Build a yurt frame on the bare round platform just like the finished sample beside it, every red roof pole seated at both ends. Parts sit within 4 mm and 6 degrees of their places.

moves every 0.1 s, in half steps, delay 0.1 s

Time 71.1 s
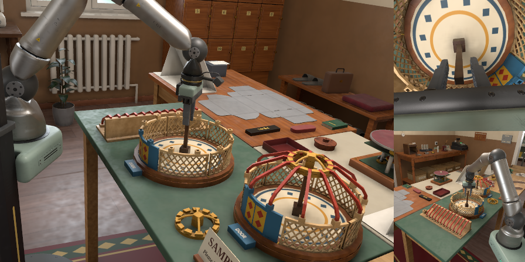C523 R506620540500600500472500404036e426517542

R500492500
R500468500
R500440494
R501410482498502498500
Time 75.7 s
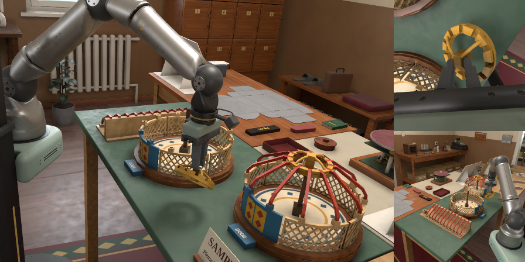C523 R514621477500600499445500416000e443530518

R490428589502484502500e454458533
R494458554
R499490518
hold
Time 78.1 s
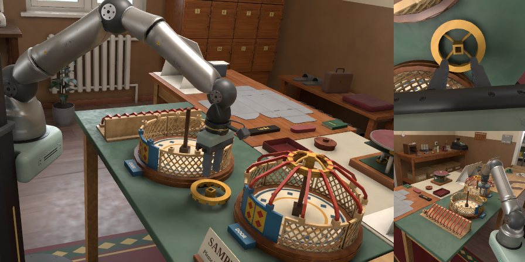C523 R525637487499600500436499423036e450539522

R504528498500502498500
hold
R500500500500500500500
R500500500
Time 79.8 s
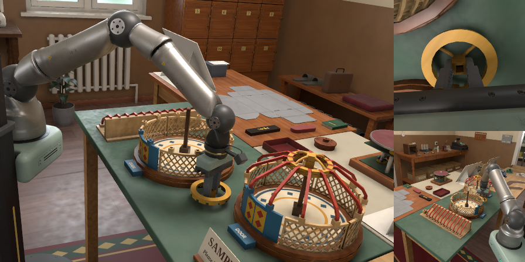C523 R526652486500600500434500425021e456547521

R500496500
R500482500
R496464498
R473446484500508500500
R444440468500516500500
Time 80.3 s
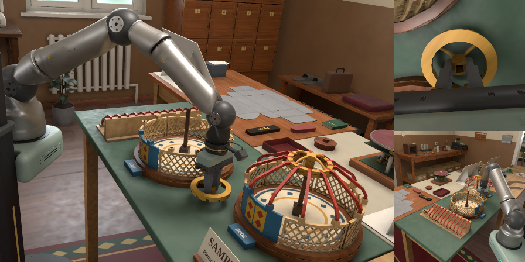C523 R525646485500600500434500425021e453542521

R417458452502522500500
R402484443502526500500
R396500439500528500500
R400510441500526502500
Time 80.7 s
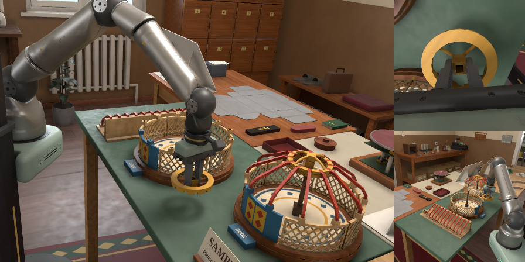C523 R506639474501600501421501438021e443530518

R415528452500522502500
R436542463500516500500
R465540480
R488532493
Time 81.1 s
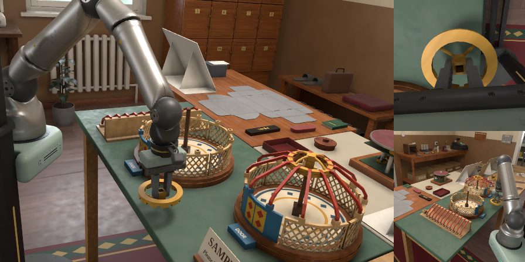C523 R490645465500600501413501450021e440529514

R500518500
hold
hold
hold
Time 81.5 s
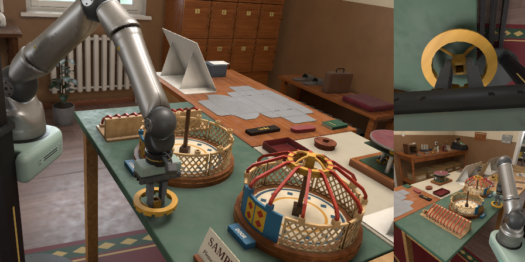C523 R489649464500600500413500450021e442530513

R500502500
R500506500498502502500
R500508502
R500508502
R498506500
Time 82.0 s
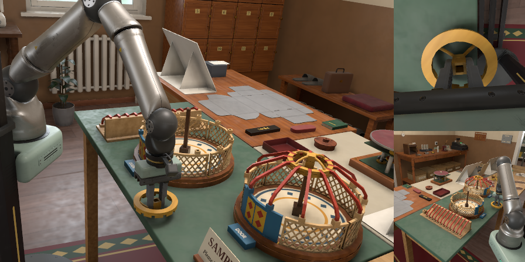C523 R489651465499600500413499451021e442531513

R500506500
hold
R500502498
R500502498
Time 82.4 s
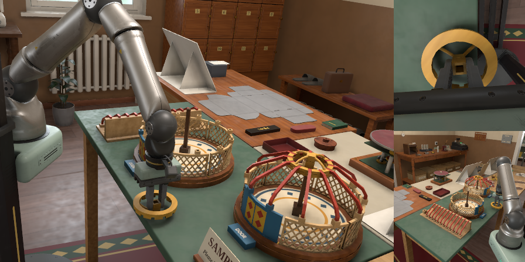C523 R489652465499600500413499451021e443532513

hold
hold
R500502500500500500513
hold
hold
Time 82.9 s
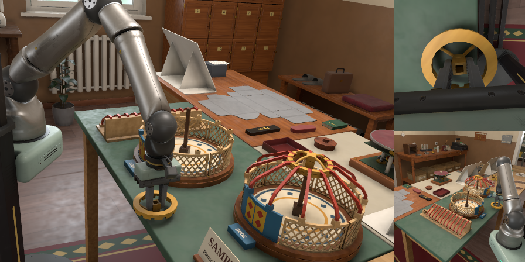C523 R489652464499600500413499451034e443532513

hold
hold
Re513508521
Re523516540
Re525520542
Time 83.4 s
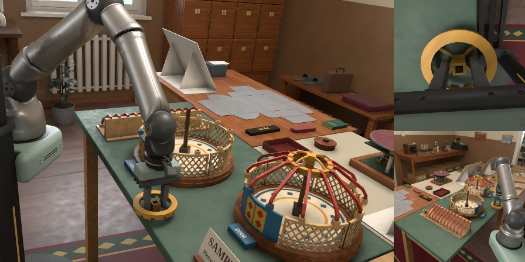C523 R489652465499600500413499451034e446534517

Re523520540
R500494500e521518538
R502472502e504500528
R498452500502500496500e479476509
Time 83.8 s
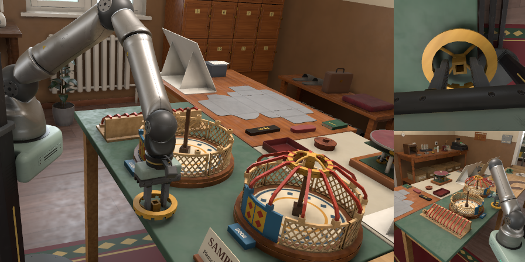C523 R489649465499600500413499451034e449536525

R490444493514500477500e448448470
R483448489525500458500
R473466486532500446500
R469484486534500440500
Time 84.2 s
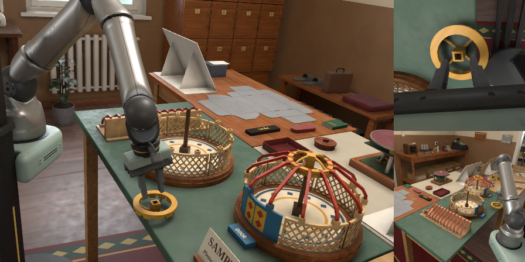C523 R486639463521597513416525453034e439527518

R469494482535500436500
R467496482537500436500
R467502480537500436500
R469506480537500434500
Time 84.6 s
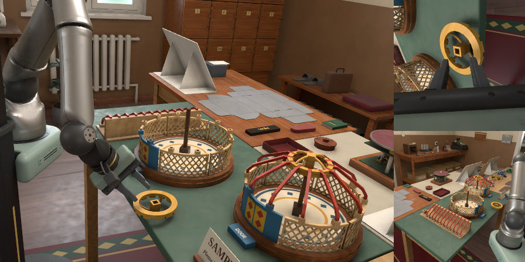C523 R478638459566565538443576468034e424527488

R471512482537500434500e493588377
R473518484537500436500e502612384
R483532491534500438500e515632399
R492542495530502446500e524638421
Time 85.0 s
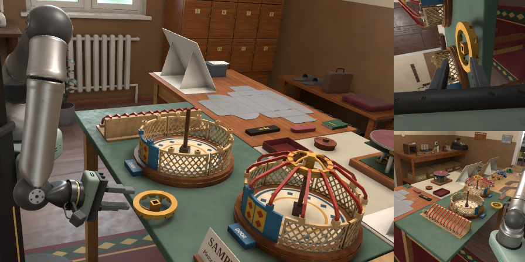C523 R473642455586516549486599492034e425550463

R502544502518502469500e519600455
R506536506507500488500e513554483
R504520504e506522494
hold
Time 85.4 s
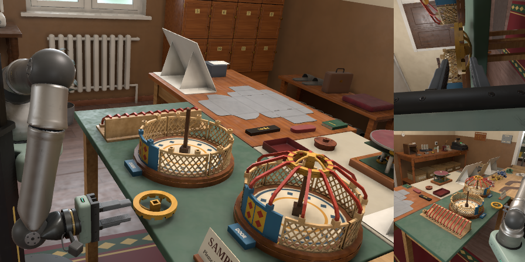C523 R474650456587500549500600500034e428564457

hold
R504500502
R515500509
R529500516e502494504
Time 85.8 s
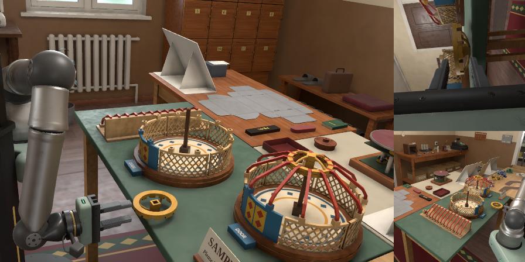C523 R475650457587500549500600500034e428564458

R531500518e500492504
R523500514
R513500509
hold
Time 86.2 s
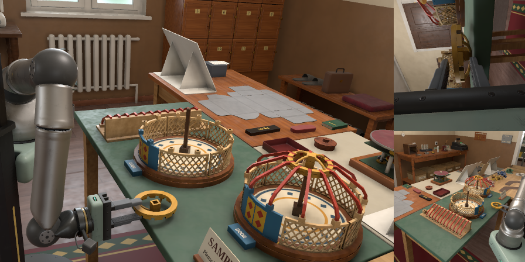C523 R480650460587500549500600500034e429564458

hold
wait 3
R498500500
hold
hold
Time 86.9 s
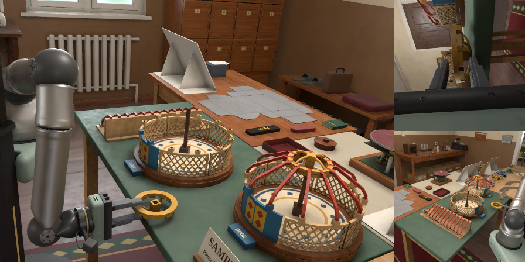C523 R480650460587500549500600500034e429563459

hold
R500500500500500500466
hold
hold
hold
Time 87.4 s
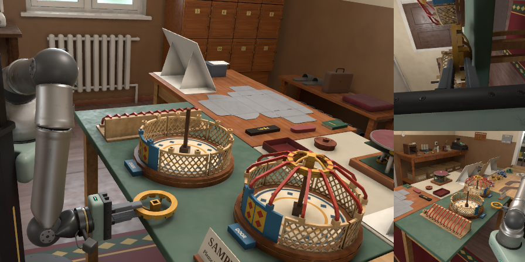C523 R480650460587500549500600500015e429563459

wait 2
R500488500500500502500
R500466500498500504500
R500454500507500515500
R500456500522500528500
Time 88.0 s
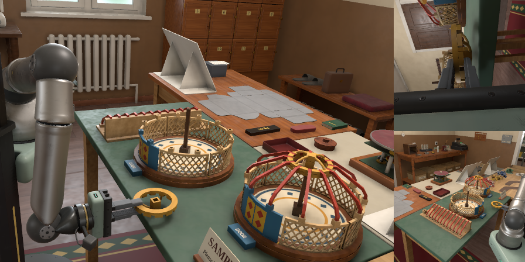C523 R480646460587502549499600499015e428559460

R502460500535504541500
R502462500543508549500
R502464502546510553500
R502468502548514556500
